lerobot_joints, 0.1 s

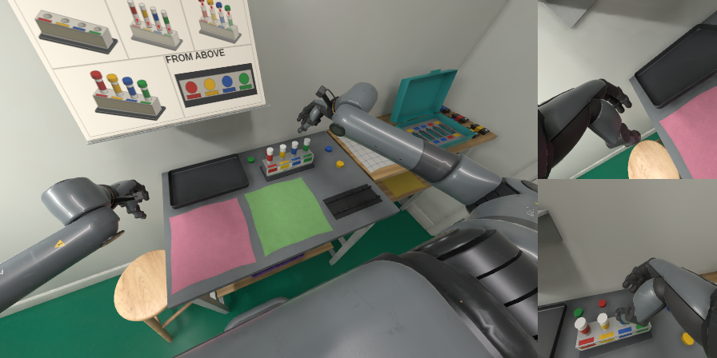R joints 5 72 -7 118 51 -52 80, 602 -350 1019, 29 50 -82, 86 -52 -1, 42, tips 17 18 123, 26 76 125, 6 76 124, -13 40 66. L joints 29 74 -49 129 33 -66 69, 533 218 921, 0 0 -100, -100 -1 0, 48, tips 17 -15 124, 26 -79 125, 6 -79 124, -13 -40 67. Torso joints 662. Base. Head -22 51. Camera 120 -28 1411, 58 -24 -78, -37 -93 0
{"right_j1.pos": 4.5, "right_j2.pos": 72.4, "right_j3.pos": -6.6, "right_j4.pos": 117.6, "right_j5.pos": 51.4, "right_j6.pos": -51.9, "right_j7.pos": 79.8, "right_grip.pos": 44, "right_thumb_x.pos": 17.1, "right_thumb_y.pos": 17.9, "right_thumb_z.pos": 123.4, "right_index_x.pos": 26.2, "right_index_y.pos": 76.1, "right_index_z.pos": 125.1, "right_middle_x.pos": 5.6, "right_middle_y.pos": 76.3, "right_middle_z.pos": 124.5, "right_ring_x.pos": -13.1, "right_ring_y.pos": 40.3, "right_ring_z.pos": 66.4, "left_j1.pos": 29.3, "left_j2.pos": 73.7, "left_j3.pos": -48.8, "left_j4.pos": 128.9, "left_j5.pos": 33.3, "left_j6.pos": -65.9, "left_j7.pos": 68.7, "left_grip.pos": 50, "left_thumb_x.pos": 17.0, "left_thumb_y.pos": -14.7, "left_thumb_z.pos": 123.5, "left_index_x.pos": 26.5, "left_index_y.pos": -79.0, "left_index_z.pos": 124.7, "left_middle_x.pos": 5.6, "left_middle_y.pos": -78.9, "left_middle_z.pos": 124.4, "left_ring_x.pos": -13.1, "left_ring_y.pos": -40.2, "left_ring_z.pos": 67.0, "t1.pos": 662.1, "forward.pos": 0.0, "left.pos": 0.0, "turn_left.pos": 0.0, "pan.pos": -22.0, "tilt.pos": 51.1}

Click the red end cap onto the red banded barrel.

{"right_j1.pos": 18.1, "right_j2.pos": 68.7, "right_j3.pos": -20.9, "right_j4.pos": 112.8, "right_j5.pos": 44.5, "right_j6.pos": -59.0, "right_j7.pos": 80.5, "right_grip.pos": 44, "right_thumb_x.pos": 17.2, "right_thumb_y.pos": 17.7, "right_thumb_z.pos": 123.5, "right_index_x.pos": 25.7, "right_index_y.pos": 76.2, "right_index_z.pos": 125.1, "right_middle_x.pos": 5.6, "right_middle_y.pos": 76.5, "right_middle_z.pos": 124.4, "right_ring_x.pos": -13.2, "right_ring_y.pos": 40.2, "right_ring_z.pos": 66.3, "left_j1.pos": 29.3, "left_j2.pos": 73.7, "left_j3.pos": -48.8, "left_j4.pos": 128.8, "left_j5.pos": 33.4, "left_j6.pos": -65.9, "left_j7.pos": 68.7, "left_grip.pos": 50, "left_thumb_x.pos": 17.1, "left_thumb_y.pos": -13.9, "left_thumb_z.pos": 123.5, "left_index_x.pos": 26.4, "left_index_y.pos": -78.7, "left_index_z.pos": 124.7, "left_middle_x.pos": 5.6, "left_middle_y.pos": -78.4, "left_middle_z.pos": 124.4, "left_ring_x.pos": -13.1, "left_ring_y.pos": -40.2, "left_ring_z.pos": 67.1, "t1.pos": 662.0, "forward.pos": -0.1, "left.pos": 0.0, "turn_left.pos": 0.0, "pan.pos": -22.0, "tilt.pos": 51.1}
